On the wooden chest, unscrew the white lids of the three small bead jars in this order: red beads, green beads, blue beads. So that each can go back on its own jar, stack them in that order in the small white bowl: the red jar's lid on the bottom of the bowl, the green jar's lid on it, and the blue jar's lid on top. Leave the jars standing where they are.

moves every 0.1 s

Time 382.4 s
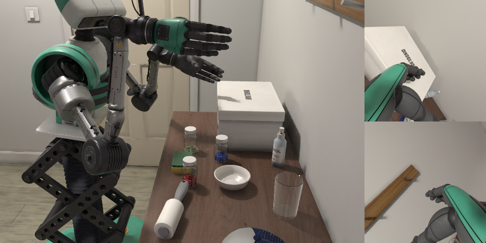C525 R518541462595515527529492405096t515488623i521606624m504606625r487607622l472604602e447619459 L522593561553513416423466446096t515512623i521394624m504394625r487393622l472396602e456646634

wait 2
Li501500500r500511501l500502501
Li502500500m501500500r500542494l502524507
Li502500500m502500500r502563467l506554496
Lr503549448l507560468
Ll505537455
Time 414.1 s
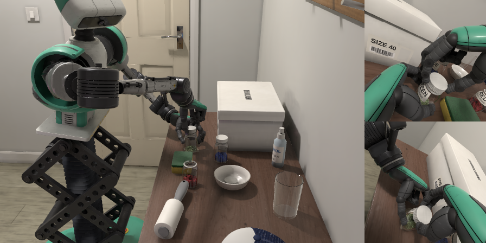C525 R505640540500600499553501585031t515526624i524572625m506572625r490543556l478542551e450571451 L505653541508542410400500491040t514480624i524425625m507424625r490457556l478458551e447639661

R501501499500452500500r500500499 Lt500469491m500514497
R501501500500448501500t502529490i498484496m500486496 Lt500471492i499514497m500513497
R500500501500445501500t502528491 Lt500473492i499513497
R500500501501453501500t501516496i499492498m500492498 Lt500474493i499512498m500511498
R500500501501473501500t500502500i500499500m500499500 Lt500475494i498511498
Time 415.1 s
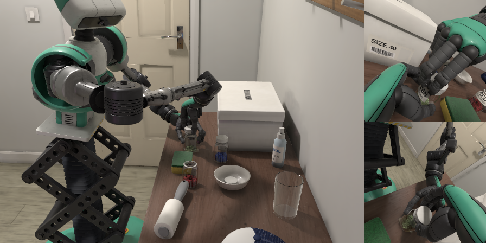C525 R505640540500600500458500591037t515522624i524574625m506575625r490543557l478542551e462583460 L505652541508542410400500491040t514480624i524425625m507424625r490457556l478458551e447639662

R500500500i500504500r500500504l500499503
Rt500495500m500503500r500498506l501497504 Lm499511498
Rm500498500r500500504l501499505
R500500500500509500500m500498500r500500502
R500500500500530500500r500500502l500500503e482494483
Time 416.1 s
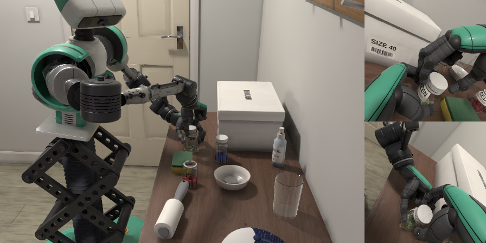C525 R505640540500600499542501591049t514514624i524578625m506579625r490541565l478539559e450577450 L505652541508542410400500492040t514480624i524425626m506424625r490457556l478458551e447638662

R499500500500543500500e496504497
R500499500500545500500r500500501l500500501e503516500
R501499500500548499500
R502498500500552499500
R501499501500554499500
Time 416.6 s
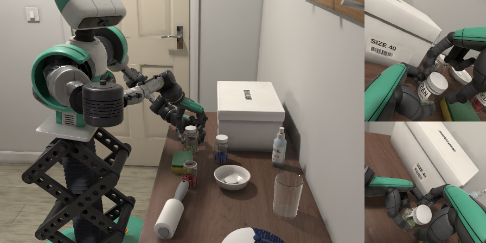C525 R505640540499600500594501534049t514514624i524578625m506579625r490540566l478539560e453580452 L505653541508542410400500492040t514480624i524425626m506424625r490457556l478458551e447639662

R500500501500556500500
R500500500500556500500t501502500i500499500m500499500
R501499500499557500500t501507500i500497500m500497500r500500499l501500499e540501547
R500499500499550500500t500501500i500499500m500499500r500499500l501500500e532491544
R500499501498531501500m500499500
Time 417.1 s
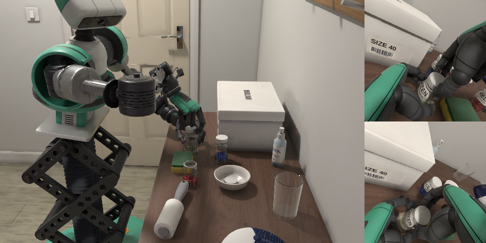C525 R506640540501600501583500444043t515518624i524577625m506577625r490540566l479539559e471581470 L505653541508542410400500492040t514480624i524425626m506424625r490457556l478458551e447639662

Rt500498500 Lt502475494i499512497
R499500499499502501500
Rt500504500i500496500m500496500r500501500
Rt500505500i500495500m500495500
R500500500t500505500i500495500m500495500
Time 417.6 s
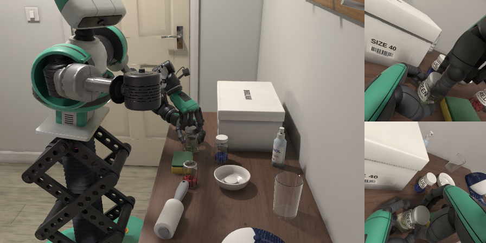C525 R505640540500600500576500436039t515519624i524574625m506574625r490540566l479539560e472580473 L505653541508542410400500492040t515480624i524425625m506424625r490457556l478458551e447638662

Rt500504500i500495500m500496500
Ri500499500m500499500
Rt501519495i499491498m500492497r500500498l500500498
R500500500500493500500t503532489i498484495m500486494r500500497l500500497
R500500500500474500500t503531489r500500497e487494481
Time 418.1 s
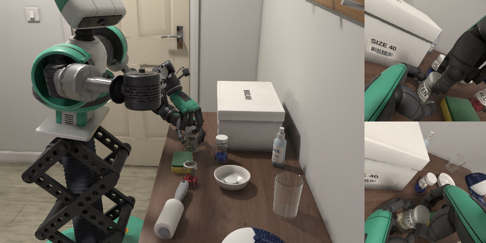C525 R505640540500600500577500436033t515523624i524572625m506569624r490540565l479539559e472580473 L505653541508542410400500492040t515480624i524425625m506424625r490457556l478458551e447638662

R500500500500456500500t502528491i498483496m499487496r500500497l501500497
R499499499500446500500t502525493i499484497m499489497r500500497e465495458 Lt501475493i498514497m500512497
R499500499500444500500t501518495i499489498m500492498r500500497l501501498
R499500500500443500500t500509498i500493499m501497499r500500497l500500498
R499500500501444500500t500504499i499495499m501499500l500500498e463502470 Lt501473493
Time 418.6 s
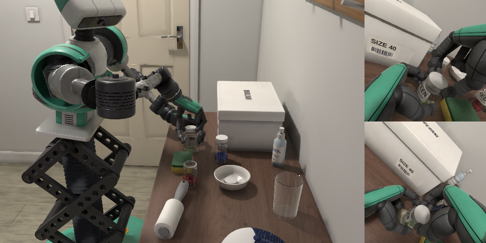C525 R506640540499600499598501518032t515523624i524573626m506570625r490540560l479540554e457578455 L505653541508542410400500492040t515480624i524425625m507425625r490457556l478458551e447639662

R499500500501448500500t500505499i499494499m500498500r500501498l500500498
R499501500501453500500t501510498i499491498m500495499e483494489
R499501500501455500500t501516497i499488498m500492498r499501499l500501499 Lt502474493i498512498
R500500500501456500500t502520495i499487497m500490497r499501498 Li498511498m499511498
R500500500501456501500l500501499 Lt503475494m499510498
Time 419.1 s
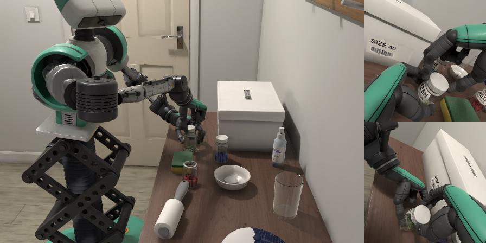C525 R506640540500600499553501585032t515524624i524572626m506570625r490541557l479540552e449577449 L505652541508542410400500492040t514481624i524426625m507425625r490457556l478458551e447639661

R499500500501453501500t502518496r500501499l500501499 Li499510498
R499500501500449501500t502516496i499488497m500492497r500501499 L501501501t503476494
R499500501500445500500t503515497i499489498m500492498 Lm500509498
R499500501501447500500t503512497i499491498m500494498r500501499
R499499500501465500500
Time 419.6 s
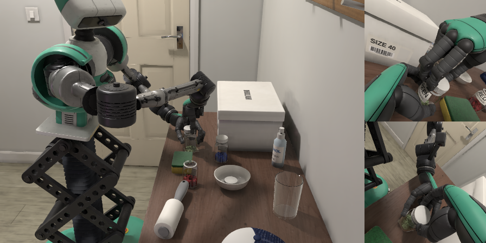C525 R505639540500600500470500595033t514523624i524571625m507570625r490543556l478541551e460584457 L505653541508542410400500492040t514481625i524426625m507425625r490457556l478458551e447639661

R499500500500485500500
R499500499t504515497
Rt505518496i498490498m499493498
Rt505519496m499492498
hold
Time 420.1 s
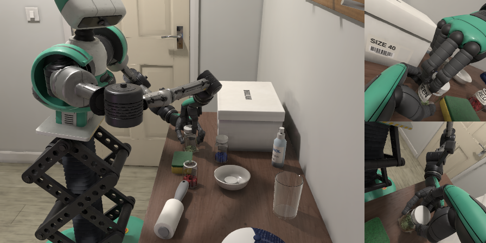C525 R505639540500600500457500590032t514523624i523571625m506569625r490543556l478541551e462584460 L505653541508542410400500492040t514481625i524426625m507425625r490457556l478458551e447639661

hold
Rt504517496m500493498
R499498499500501500500t504516497i499490498m500494498
R499491499500503500500t503515497
R500484498499505500500i499491498
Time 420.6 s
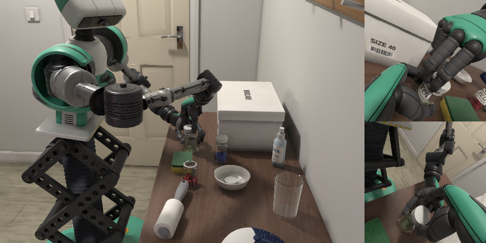C525 R505638540500600501458499591033t515522624i523572625m505569625r490543556l478541551e462584459 L505653541508542410400500492040t515481625i524426625m507425625r490457556l478458551e447639661

R502482495499510500500t503514497m501495498e492488492
R506484490500515500500 Lt501484497i499507499m500506499
R509491484500517500500t501514497m500496499 Lt500496500i500502500m500502500
R511497479500517500500 Lt499501500i500499500m500499500
R512501478500517500500 Lt499501500m500499500
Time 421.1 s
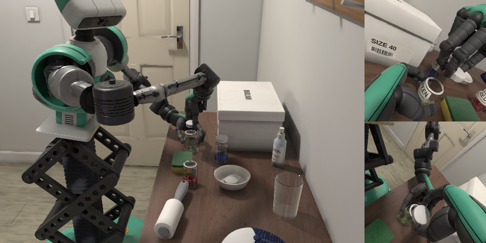C525 R508632534500600500480500598033t516522624i523572625m506569625r490543556l478541551e456581454 L505653541508542410400500492043t516482625i524424626m507424625r490457556l478458551e447639662

R511502478500517500500 Lt499501500i500498500m500498500
R511502478500517499500 Lt499502500i500498500m500498500
R511501478500517499500 L500498503t499507500i500493500m500493500r500501502l500501501
R512501478500516500500t501513497 L498493512t500507500r500504504l501503503
R512500479500516500500i500492498e488496493 L498488522501501499500t500502500i499498500m500498500r500501505l500501504
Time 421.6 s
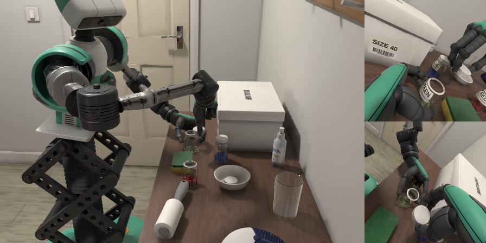C525 R514633523500600500510500600033t516522624i523572625m506569625r490543556l478541551e449581449 L505652543508542410400500491056t515488625i524418626m507417625r490459558l478459552e447638663

R512500479500517500500 L498484526503504497500t500501500i499500500m499500500r500501503l500501503
R512498479500517499500t501514497i499491498 L500481524505509495500r500499504l500501505
R512499478500517500500t501515497i499490498m500494498 L502480514507513492500
R512498478500516500500t501516497 L505478505508515491500r500499503l501500504
R512499479500516500500 L506478498509516490500r500500502
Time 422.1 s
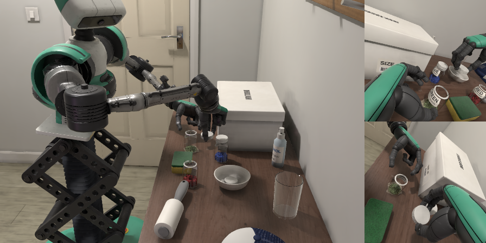C525 R520633513500600500538500593033t515523624i524572625m506569625r490543556l478541551e443581445 L505643552499550413401510507057t515489625i523418626m506417625r490458564l479461559e451622675

R512499479500517500500t501515497 L506478498509517490500
R512501479499517500500 L506478497509517490500r500501501
R512503479499517500500t501513497i499492498m500496498 L506478498508517490500r500501501
R511505479500516499500m500496499 L506478496508517490500
R511507479500517499500t502512498 L506478495508517491500e525449497
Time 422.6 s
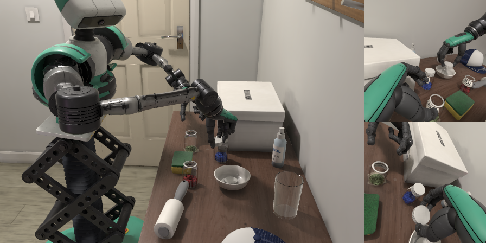C525 R526634502500600500563500578033t515522624i524572625m506569625r490543556l478541551e438581443 L508633551485563424410524537057t515489625i523418626m506417625r490460566l479461560e464604676

R511509479500517500500t502513497m500495499 L506478493508517491500
R511510481500516500500t502514497i499491498e497497499 L507479492508517490500
R511510482500516500500e497498499 L508480490508516490500e518466486
R510510482500516499500 L509481489508516490500e515489485
R509512482500516500500 L506485486508517491500e516505483
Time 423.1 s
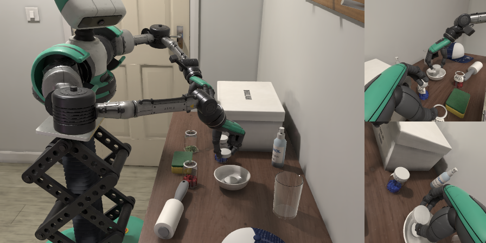C525 R531638493500600500581500559033t515523624i524571625m506569625r490543556l478541551e436581443 L511624548478575437427530561057t515489625i523418626m506417625r490460566l479461560e474585670

R510512483500516499500 L507484484507518490500e517504480
R509515485499517500500 L506487481506518490500
R506516489499515500500 L506488482505516491500
R503510494500509500500 L503494488504510495500
R501504498500504499500
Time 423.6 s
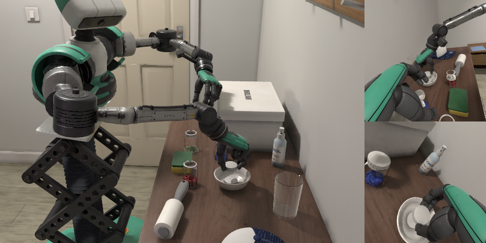C525 R535646486500600500594500535033t515523624i524571625m506569625r490543556l478541551e437582443 L515618540474585454454531583057t515489625i523418626m506417625r490460566l479461560e482587659

hold
hold
R499501500
R500509499
R501516498t503513497
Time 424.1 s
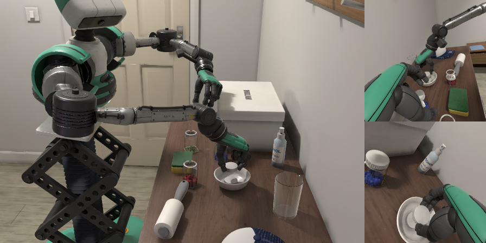C525 R535647485501600500594500534033t515523624i524571625m506569625r490543556l478541551e436582443 L515618540474585454454531583057t515489625i523418626m506417625r490460566l479461560e482586659

R501519498
R501515499
R500512500 L500499500
R500508500500500500500t501511498i499493499m500496499
Rt500504500i499498500m500499500
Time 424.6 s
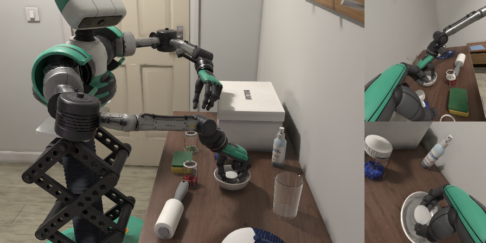C525 R535654485500600500594500534033t516522624i524572625m506569625r490543556l478541551e438584443 L515618540474585454454531583057t515489625i523418626m506417625r490460566l479461560e482586659

Rt500499500i500501500m500501500
Rt500499500i500501500m500501500
Rt500498500i500502500m500502500
Rt500498500i500502500m500503500
Rt500497500i500503500m500503500
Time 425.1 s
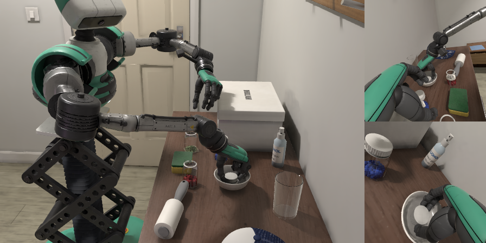C525 R535655485500600500594500534038t516520625i524574625m506571625r490543556l478541551e438585443 L515618540474585454454531583057t515489625i523418626m506417625r490460566l479461560e482586659

Rt500498500i500501500m500504500r500499502l500499502
Rr500498506l500498505
hold
R500500501m500502500r500499504l501499504
Rr500500502
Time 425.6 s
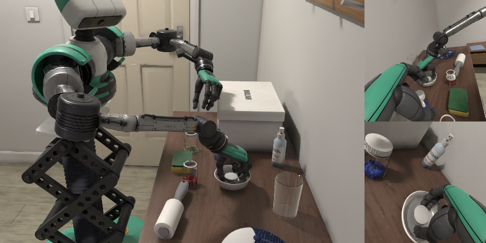C525 R535655485500600500594500534043t516518625i524575625m506575625r490541562l478539556e438585443 L515618540474585454454531583057t515489625i523418626m506417625r490460566l479461560e482586659

hold
hold
R500489500
R500479499501502499500t499498500i500503500m500504500r500500501
R499476499504508497500t499492500i500508500m500509500r500500502l500500501
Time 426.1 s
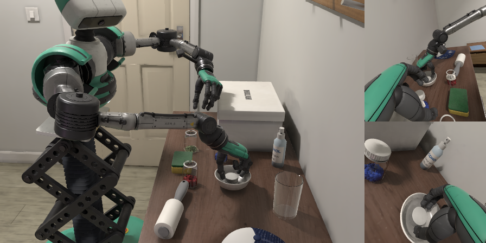C525 R535651485501600500594499533044t516517625i524576625m506577625r490541563l479539557e437584443 L515618540474585454454531583057t515489625i523418626m506417625r490460566l479461560e482586659

R498482500507514495500t499490500i500510500m500510500l500500502 L500500499500501499500
R497486501510517494500r500500502 L503502494502506497500
R496488504510517494500r500499501 L505503489503511494500
R494491508510517494500r500499501 L507504485504513493500
R493494511510517494500 L507504484504514493500
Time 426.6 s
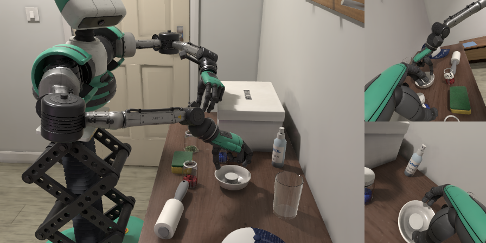C525 R534644487512598513599487506064t515507625i524586625m506587625r490540566l479539559e430584440 L516620536474588460466530589057t515489625i523418626m506417625r490460566l479461560e486589653

R491496513511517494500 L507503485504514493500
R491497514511516494500 L506504485505514493500
R491497515511516494500 L507504485505514493500
R491498515512516494500 L507505485505514493500
R491498515512516494500e498501500 L507505485504513493500e507496470
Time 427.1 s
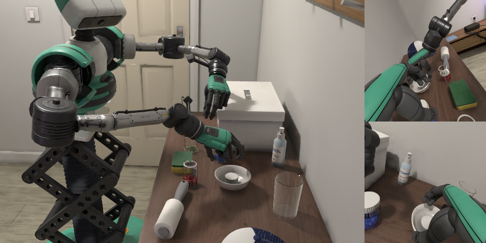C525 R531642494528592525594478475064t515507625i524586625m506587625r490540566l479539559e425586439 L520622529477594474493525596057t515489625i523418626m506417625r490460566l479461560e491590638

R491499516512516494500 L507505486504513492500
R492498517513516494500 L508504486504514492500
R492501518514515494500 L508506487505514492500
R493501519514515494500 L510506488505514493500
R494501519514514494500 L511507491505514493500
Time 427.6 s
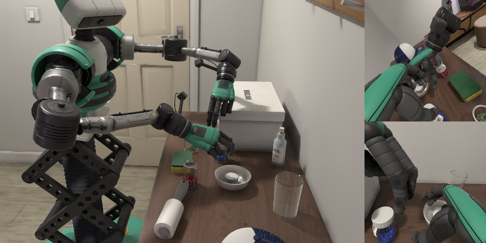C525 R528641502544583534583477449064t515507625i524586625m506587625r490540566l479539559e427589440 L524625523483597484516518597057t515489625i523418626m506417625r490460566l479461560e493588621

R495501520514514494500 L512507495504514493500
R496502521514513494500 L512508499504514492500
R495504522515513494500 L512508502504513492500
R494505521515512493500 L511510503505514493500
R489506516516512493500e514512507 L507512502505514493500
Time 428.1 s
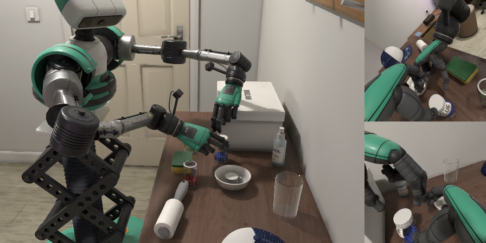C525 R525642514563566541564485424064t515507625i524586625m506587625r490540566l479539559e436595443 L531630523494600495543507590057t515489625i523418626m506417625r490460566l479461560e491587606

R485508510516511493500 L503513500505513493500
R488510506516510493500 L501508500503508495500
R495512505515508493500e501520505
R500509502510505495500e499516504 L500500501
R500505501505502498500
